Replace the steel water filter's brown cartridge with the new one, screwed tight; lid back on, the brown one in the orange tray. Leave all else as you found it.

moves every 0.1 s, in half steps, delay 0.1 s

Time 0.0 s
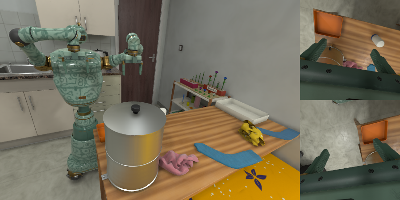C525 R389563463500600500590500544110e318518461 L472566485500600500590500544110e474535553

hold
R498494501 L498494501
R498482501e499484503 L499482503e494474506
R499468503e499468506 L499468503e491452508
R498458504e498458508 L498454504e490442507
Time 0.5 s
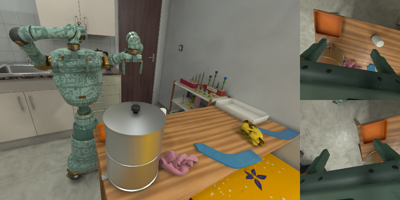C525 R389560463500600500590500543110e318517461 L473563485499600500590500545110e474533554

R498450504e499454510 L498448504e488442503
R500448500e500454512 L500446500e488442503
R500452500e499456510 L500452500e489448502
R500460500e499460506 L500462500e495456503
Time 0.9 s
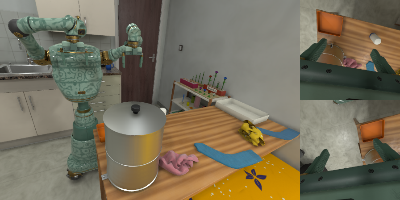C525 R389549463500600500590500544110e318507464 L472552485499600500590500544110e471519554

R500460500e501460504 L500460500e497456502
R498456501e499456506 L500454500e494452502
R498456501e499458506 L497456499e494452502
R500460500e501460504 L498460501e497456502
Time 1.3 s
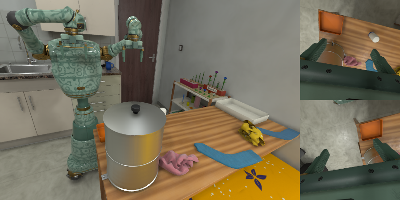C525 R389540463500600500590500544110e318497465 L472543485499600500590500544110e470509555

R500462500e501460504 L500462500e497458502
R500466500e498464501 L502468499e498460501
R500478500e499474498 L500478500e501470502
hold
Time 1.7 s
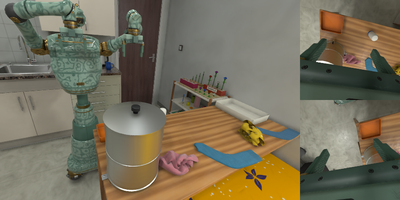C525 R389532463500600500590500544110e318487465 L472535485499600500590500544110e469498555

hold
hold
hold
hold
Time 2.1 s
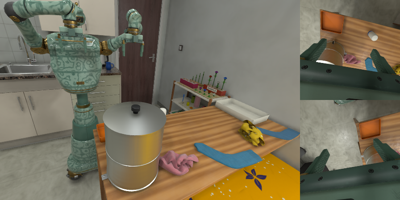C525 R389532463500600500590500544110e318487465 L473535485499600501590500544110e469498555

L498498501
B501502500
B504505500
B506509500
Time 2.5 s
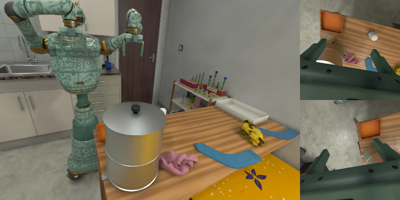C525 R390532463501600500590499544110e318487465 L473535485500600500590500544110e469498555

B508512501
B511515501
B513518500
B514522500
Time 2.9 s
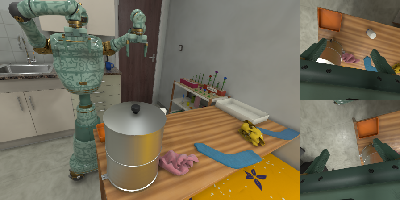C525 R397532462501600500590500544110e324487464 L480535484500600500590500545110e475498554

B516524501
B518526501
B520529501
B522531501
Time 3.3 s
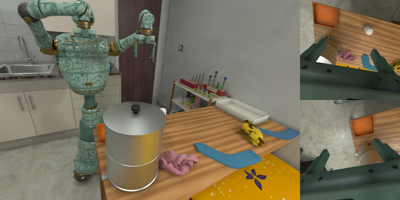C525 R410532460501600500590500544110e337487463 L493535483500600500589500545110e488498553

R500500500 B523533501
B524535501
B525536501
B526537501
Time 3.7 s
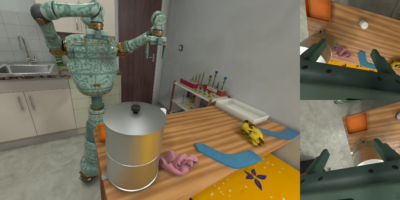C525 R429532457500600500590500544110e355487460 L512535480499600500589500545110e506498550

B526538501
B527540501
B527540501
B527540501
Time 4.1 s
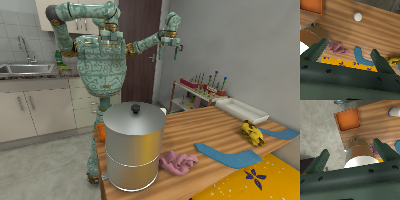C525 R453532454500600500590500544110e381487456 L536535478499600500589500545110e531498547

B527539501
B527539501
B527539501
B526537501
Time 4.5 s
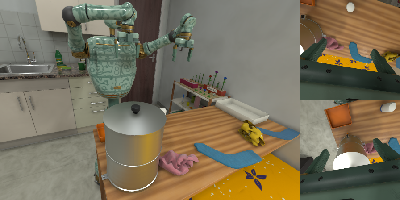C525 R471532452500600500589500545110e397487454 L554535475499600500589500546110e547498546

B525536501
B524535501
B523534501
B521531501
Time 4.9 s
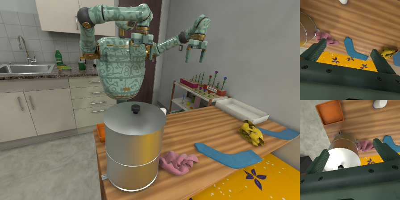C525 R493532449500600500589500545110e422487451 L576535473499600500589500546110e571498543

B520529501
B518526501
B516524501
B515522500
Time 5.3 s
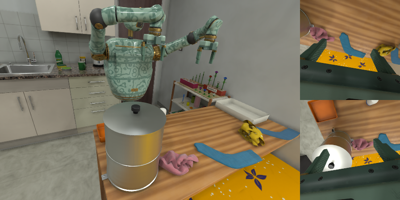C525 R507532448500600500589500545110e433487449 L589535472499600501589500546110e582498542

B513518500
B511515501
B508512501
B506509500
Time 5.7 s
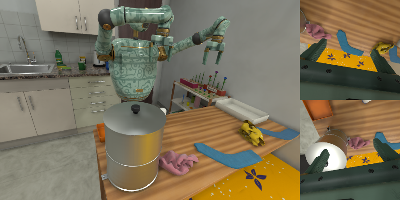C525 R517532447500600500589500545110e445487448 L600535471499600501589500546110e594498540

B504506500
hold
hold
hold
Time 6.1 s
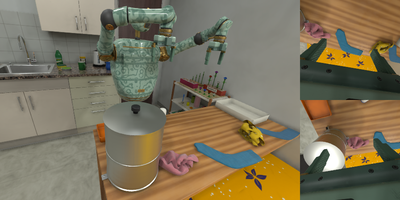C525 R519532447500600500589500545110e447487448 L601535471499600500589500546110e596498540

hold
hold
hold
R486504497500504500473 L487502492497502499462
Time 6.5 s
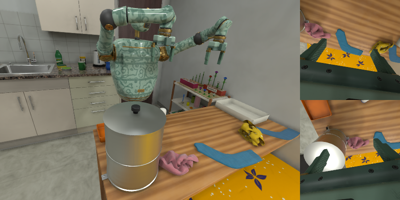C525 R518532447500600500589500545110e447487448 L601535471499600500589500546110e596498540

R467508490500512500500 L473506480493506497500
R440514482500522500500 L449512462491512494500
R418522477500528500500 L431518445488516493500
R403526472500532500500 L420522435484518494500
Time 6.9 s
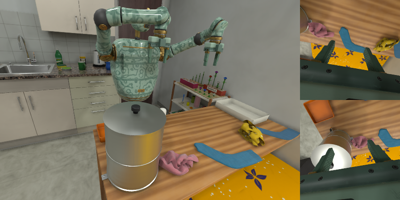C525 R509534444500600500594500534083e440488445 L593537464502600495592500540072e596498538

R399528470500536500500 L413524432481518493500
R400526472501536502500 L414522434480518494500
R399526473501536502500 L414522434481520496500
R398528471499536503500 L415522431481520496500
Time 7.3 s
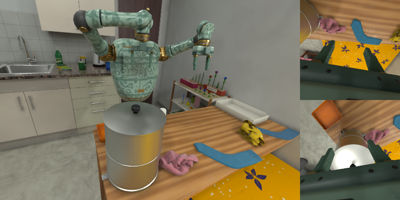C525 R485542436501600500600499505083e412494439 L572543448505598480597500525072e592501527

R399528470499536503500 L412524431481520496500
R399528470501538502500 L412524431479520497500
R399528470500538500500 L413522432479518497500
R398526471498536501500 L411520433479518497500
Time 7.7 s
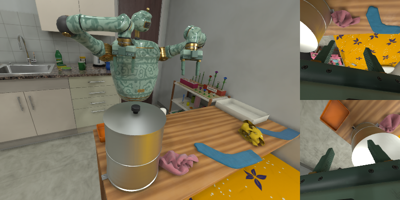C525 R463548430501600500597499476083e391501442 L553548433504594465599500511072e586505515

R398526471499536503500 L411520433480520499500
R403526472501534502500 L411522433478520500500
R413524473501532502500 L412522431478520500500
R435518480499524503500 L412522431479520501500
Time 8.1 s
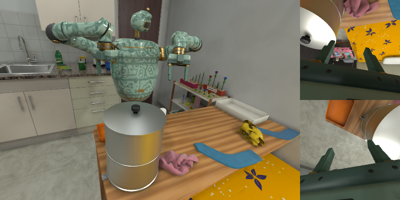C525 R442554424501600500588499452083e374511448 L533553418498587451600500496072e577510503

R459510488499518503500 L413522432479520501500
R482502495499530503500 L413522435479520501500
R496498498498550501500 L411520433479518504500
R500498500498576501500 L411520433479518504500e439536461
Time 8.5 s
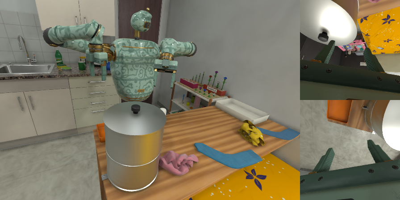C525 R436556422500600500577500436083e371514450 L516557405490581442599500483072e568516495

R498500501500596500500e500500500 L411520433479520504500e434536464
R498500501500606500500 L415518439480518506500
R501498502498604501500 L421518444482516505500
R501498502498586501500 L444514458486512504500
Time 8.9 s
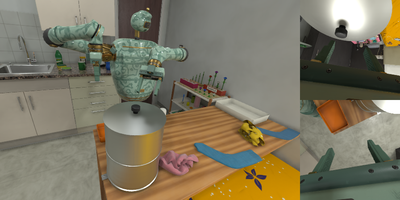C525 R436556422500600500505500400083e371515450 L495563389477570432595500468072e550527485

R500500500500560500500 L466508474489508502500
R501498502500532500500 L485502488
R501498502500510500500
hold
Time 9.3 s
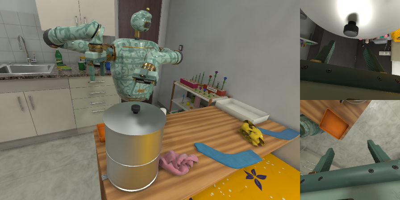C525 R436556422500600500476500403083e371515449 L490564386474567430594500465072e545530484

hold
L499508498
L495518496
L492532491
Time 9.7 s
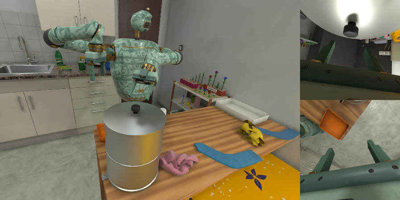C525 R436556422500600500476500403083e371515449 L489566385474567430594500465072e544531484

L491542489
L492544491
L497540492
L498528494
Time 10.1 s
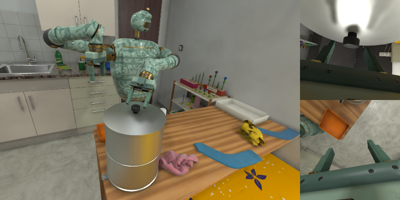C525 R436556422500600500476500403083e371515449 L488575383474567430594500465072e540537483

L498520497
R499500503 L499510498
hold
hold
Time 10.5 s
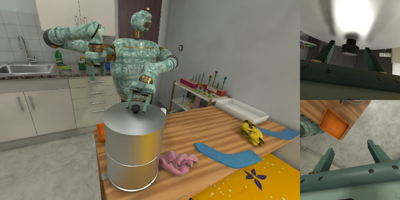C525 R436556422500600500477500403083e371515449 L488578382474567430594500465072e539538483

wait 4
L499498503
hold
hold
hold
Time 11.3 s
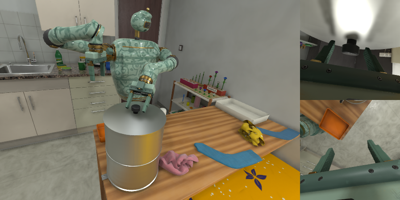C525 R436556422500600500477500403083e371515449 L487578382474567430594500465072e539538483

R501498502500524500500 L501500502500500500460
R501498502500550500500 L501500502500500500460
R500500500498576501500 L500498500500500500460
R500500500498596501500 L500496500500500500490
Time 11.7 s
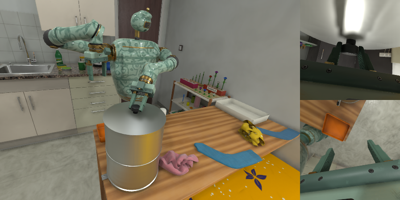C525 R436556422500600500444500417083e371516449 L488578382474567430594500465039e539538483

R500498500497604499500e498502501 L500488500500500500490
R499498503497608499500 L501476502500500500490
R501498504500608500500 L505456504e508472502
R499500503500608500500 L517438508e520460501
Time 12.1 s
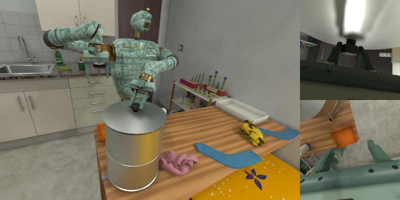C525 R436556422500600500403500474083e371517449 L488575382474567431594500465039e539537483

R500500500500606500500 L550448515
R501498502498606501500 L584470522
R504500502498608501500 L603486526
R504500502500608500500 L608494527
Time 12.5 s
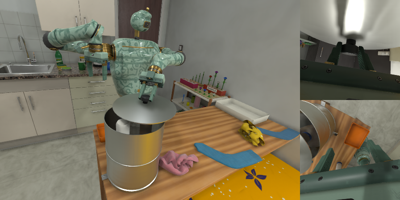C525 R436556422500600500421500562083e371519448 L504565386474567430594500465039e556531487

R501498502500606500500 L607498528
R498498501500604500500 L605500530501500502500e581506540
R498500501500584500500e502500499 L607500528e575504542
R503500501498560501500 L608500527e567504545
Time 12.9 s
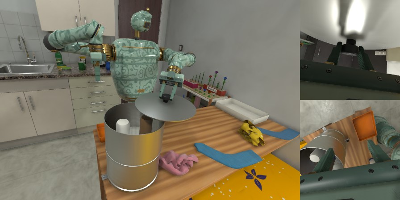C525 R436556422500600500484500599083e371520448 L527565392474567430594500465039e573533496

R513502494498538501500 L607498528
R525510484500522500500 L607500528
R548518467500522500500 L606496527
R569528453500530500500 L606500527
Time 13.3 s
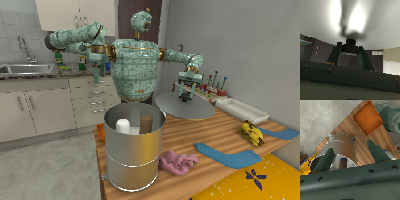C525 R442558417500600500508500600083e377520443 L551565398474567430594500465039e586535506

R581530445500534500500 L600500526500500500500
R586532442500536500500e582500454 L592500524
R588534441499538498500e587504458 L569498517
R586534442497538499500 L541496512
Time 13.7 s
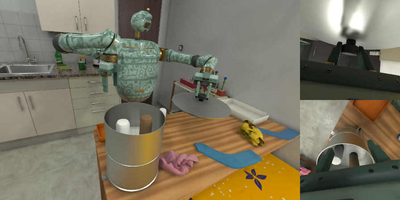C525 R458564406499600501532499595083e390520435 L569565403473567430593500464039e591537512

R585536440497538499500 L517500508
R584534438497538499500
R583532441497536499500
R578528447497534499500 L498496501
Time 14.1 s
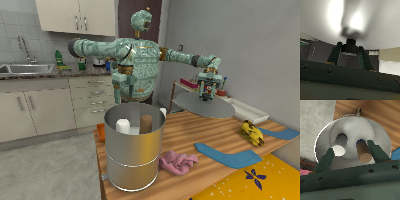C525 R480573391499600501561500579083e418524428 L573566404474567430594500465039e592537514

R556520461496526498500
R532512477496516498500
R514504489
hold
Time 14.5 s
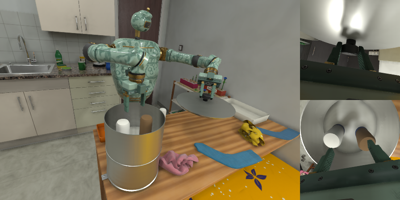C525 R488576385499600500571500570083e429526427 L573565404474567430594500465039e592537514

hold
R498498501500500500500
hold
hold
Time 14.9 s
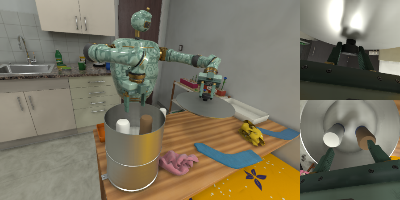C525 R488576385500600500571500570083e430526427 L573565404474567430594500465039e592537514

hold
hold
R499498503
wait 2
R509504506500502500500
R523512509500506500500
R544526517500510500500
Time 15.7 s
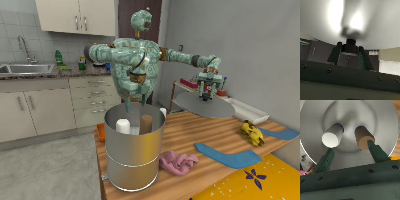C525 R491577386500600500573500569083e432527428 L573565404474567430594500465039e592537514

R559542521500514500500
R552556521499516498500
R534564516499516498500
R514562507500514500500e515558505 L497496502
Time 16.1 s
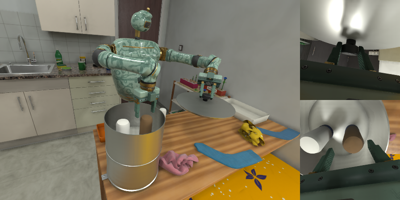C525 R501587389500600500579500561083e440532429 L573565404474567430594500465039e592537514

R502554503500512500500e508568505
R498544501499508498500e502558503
R498532501499506498500e499536503
R498516501e499518503
